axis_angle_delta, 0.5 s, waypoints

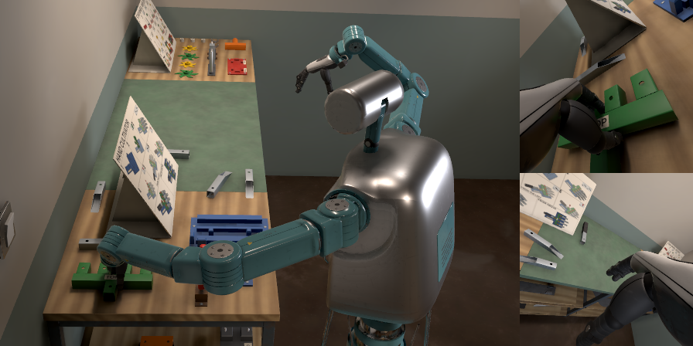R 417 -384 302, 0 0 -100, 100 0 0, 96, tips 15 -12 123, 21 106 124, 4 106 125. L 609 426 19, 0 0 -100, -77 64 0, 14, tips 15 -26 124, 17 -67 125, 7 -44 69. Base. Camera -274 1461 1137, 37 -78 -50, -89 -45 5

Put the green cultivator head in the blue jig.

right position: -0.1 0.0 0.0
left position: -0.3 -0.7 6.5; rotation: -0.18 -0.91 0.38 0.2; gripper: 0.0; thumb: 0.5 -3.7 -1.6; index: 0.5 3.6 -1.7; middle: 0.0 0.0 -0.6
base: 0.0 0.0 0.0
